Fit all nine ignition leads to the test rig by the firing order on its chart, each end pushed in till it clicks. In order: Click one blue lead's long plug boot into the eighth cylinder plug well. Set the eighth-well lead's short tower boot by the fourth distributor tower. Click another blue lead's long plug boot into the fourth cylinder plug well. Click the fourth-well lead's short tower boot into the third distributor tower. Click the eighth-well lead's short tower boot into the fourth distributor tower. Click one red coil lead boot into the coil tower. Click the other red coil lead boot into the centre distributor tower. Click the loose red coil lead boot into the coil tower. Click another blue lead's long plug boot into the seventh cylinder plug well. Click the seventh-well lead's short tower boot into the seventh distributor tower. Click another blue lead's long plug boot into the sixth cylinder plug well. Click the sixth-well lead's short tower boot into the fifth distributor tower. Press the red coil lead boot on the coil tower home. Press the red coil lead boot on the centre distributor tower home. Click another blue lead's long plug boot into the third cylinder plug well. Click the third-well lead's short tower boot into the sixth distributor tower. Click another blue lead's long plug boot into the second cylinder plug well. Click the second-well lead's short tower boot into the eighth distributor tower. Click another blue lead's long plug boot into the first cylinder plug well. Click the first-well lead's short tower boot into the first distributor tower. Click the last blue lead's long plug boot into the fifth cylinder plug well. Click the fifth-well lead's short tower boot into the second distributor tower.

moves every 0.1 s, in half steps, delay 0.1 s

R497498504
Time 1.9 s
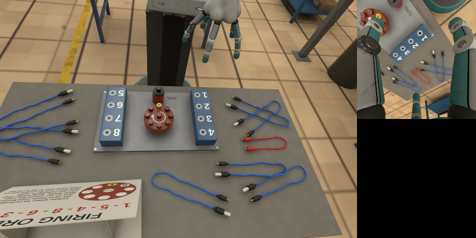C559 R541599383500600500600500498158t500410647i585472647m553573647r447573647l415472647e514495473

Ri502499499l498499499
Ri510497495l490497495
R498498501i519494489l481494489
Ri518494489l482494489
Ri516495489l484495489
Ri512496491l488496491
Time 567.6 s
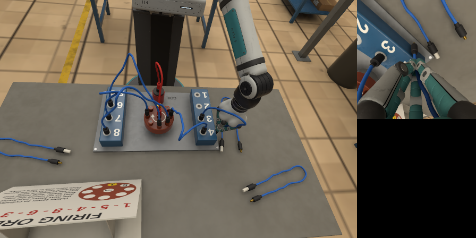C559 R562658341492600504488503401003t500492649i508497651m506507651r492507652l490497652e526546421

R496436520
R496444520
R497466512
hold
R498496501
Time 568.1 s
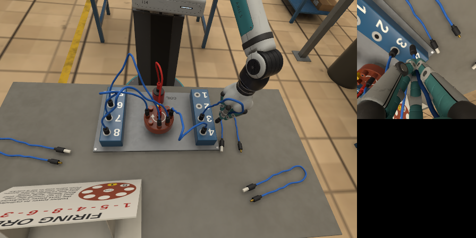C559 R562645346492600504488503401003t500492649i508497651m506507651r492507652l490497652e525537425

R498496501
hold
hold
hold
R496496524497496499500
R494494547495492498500
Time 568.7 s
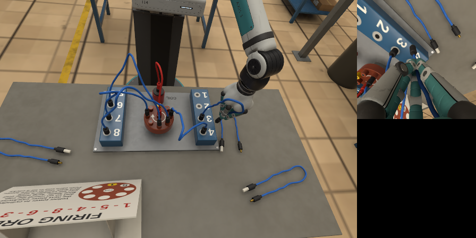C559 R562645346492600504488503401003t500492649i508497651m506507651r492507652l490497652e525535426

R493492563494490496500
R491494569492490497500
R488494571492490497500
R484494568493488495500
R466492554491488495500
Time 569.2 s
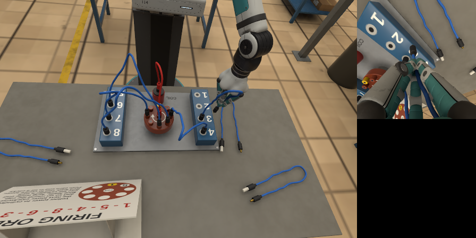C559 R560644363495600496498496400003t500492649i508497651m505507651r492507652l490497652e521519438

R448492539491488495500
R440492523493488495500
R440496509494490496500
R460506504
R479516503498498501500
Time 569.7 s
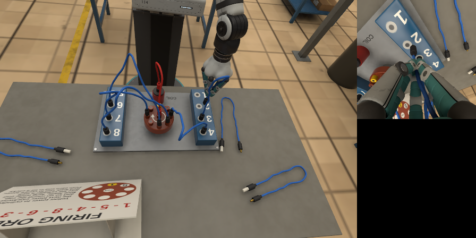C559 R546643370500599488508488401003t500492649i508498651m505508651r492507652l490497652e514511444

R492512502
hold
hold
R497498504499500498500
R499498503
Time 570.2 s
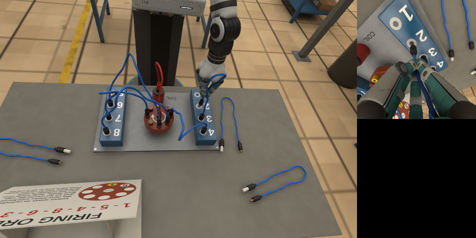C559 R545646370500599488509488401003t500492649i508498651m505508651r492507652l490497652e514512444

hold
hold
hold
R495500504
R494504505
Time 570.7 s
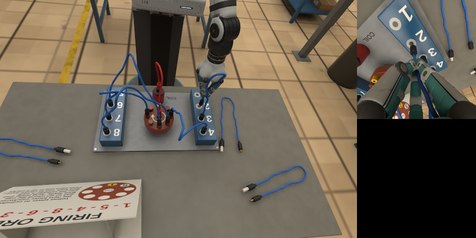C559 R545646370500599488508488401003t500492649i508498651m505508651r492507652l490497652e514512444

R494506505
R495506504
R497506504
R496506502
R496506502
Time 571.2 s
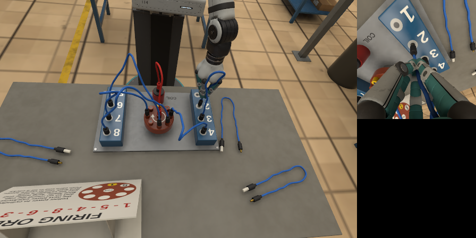C559 R544648371501599488509488401003t500492649i508498651m505508651r492507652l490497652e514512443

R499506503
R499506503
R498506501
R498506501
R499504503
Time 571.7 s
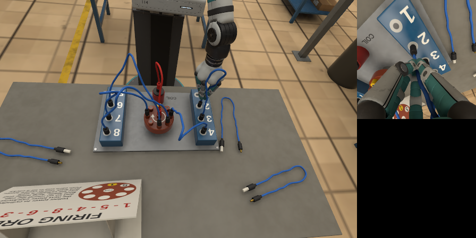C559 R544650370500599488509488401003t500492649i508498651m505508651r492507652l490497652e514514441

R497502504
hold
R498498501
hold
hold
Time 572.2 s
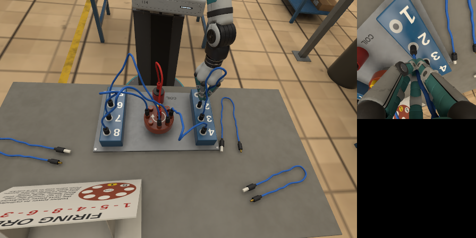C559 R544651370500599488509488401003t500492649i508498651m505508651r492507652l490497652e514514441

hold
hold
hold
hold
hold
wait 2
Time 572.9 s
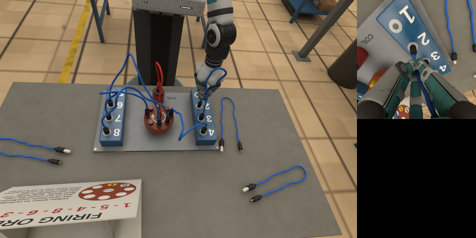C559 R544651370500599488509488401003t500492649i508498651m505508651r492507652l490497652e514514441

hold
hold
hold
Rt500517489i475508485m485478485r519478484l526509484
Rt500508493i486504491m491488491r512487490l515505491
Rt500494499i501499496m501500496r501502497l501501495
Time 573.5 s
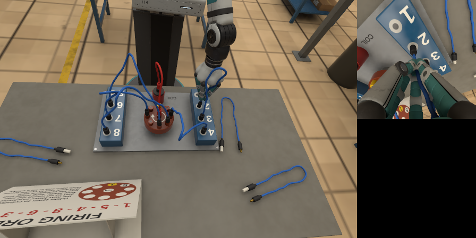C559 R544651370500599488509488401003t500492649i508498651m505508651r492507652l490496652e514514441

Rt500492498i509496497m506507497r497508497l494498495
Rt500491499i510496497m506508497r498507494l492498495
Ri507498497m505506496l493498496
Rt500499500i502500498m501501498r499502498l497499499
Ri499500500r500500501l500500501
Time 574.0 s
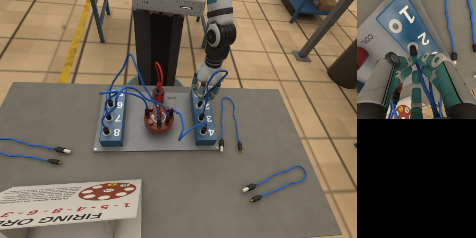C559 R544651370500599488509488401018t500483646i516495646m511514646r490514646l484495645e514514441

R497498504497496499500
R497502504495488498500
R495504504495484498500m499499500
R495504504494482496500
R495504504494482496500
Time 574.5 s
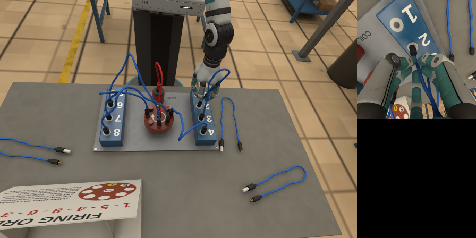C559 R544652371503599485517484403017t500484646i515495647m510514646r490513647l484495647e514513442

R495504504492482497500m499499500
R495504504492482497500
R495504504494482496500m499499500r500500499
R497504504494482496500m499499500
R495504504492482497500
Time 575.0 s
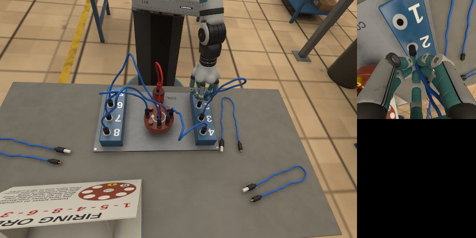C559 R544654371510597479535477409016t500484646i515495647m510513647r491513646l485495647e512512442

R495504504492480497500
R495504504494480496500m499500500r500500501
R496502502494486496500
R496500502
hold
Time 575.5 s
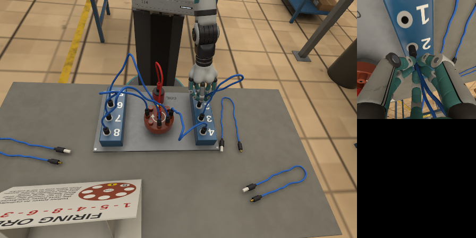C559 R543655371515596475546471416016t500484646i515495647m509513647r490513647l485495647e511512442

hold
hold
hold
hold
hold
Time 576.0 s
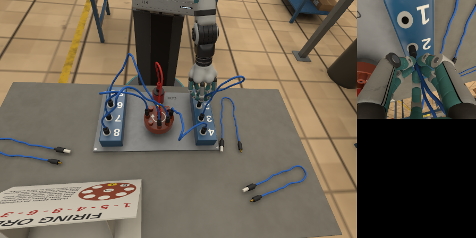C559 R543655371515596475546471416016t500484646i515495647m509513647r490513647l485495647e511512442

hold
Rm500499499
R499500503502494499500
R499504503503486496500
R498506501503480496500m501500500
R496508500502476495500
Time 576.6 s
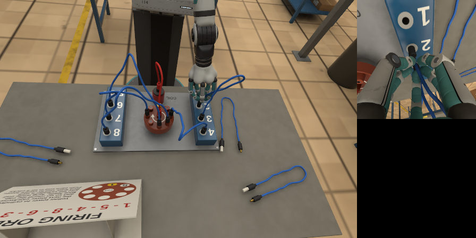C559 R543656372518596478552471419016t500484646i515495647m509512646r490513647l485495647e510513441

R496510502499476494500
R496508502496476493500
R496508502494476492500m500501500
R497508504494476492500
R497510504492478493500
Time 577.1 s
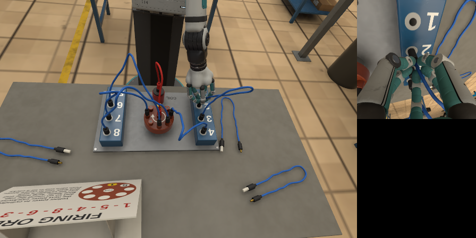C559 R543658372529594481567466434016t500484646i515495647m510513646r490513647l485495647e508515437

R497510504488480493500
R497506504488482493500
hold
hold
R498498501
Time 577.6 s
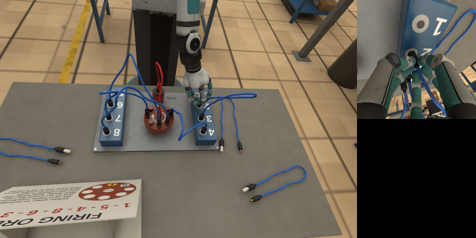C559 R543660372536591478573458446017t500484646i515495647m510513646r490513647l485495647e506516436

hold
hold
hold
hold
hold
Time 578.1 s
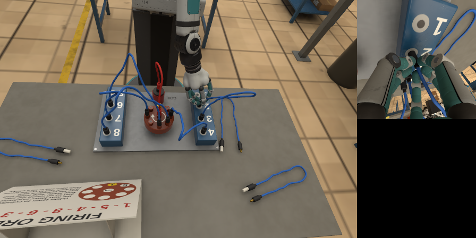C559 R543660372536591478573458446017t500484646i515495647m510513646r490513647l485495647e506516436

hold
Rt500502500i497501500m499498500r502497499l503501500
Rt500505500i495502500m497496500r504495499l505502500
Ri495502500
Rt500505500i495502500m497496500r504495500l505502500
Rt500506500i494502500m496495500r505494499l505502500
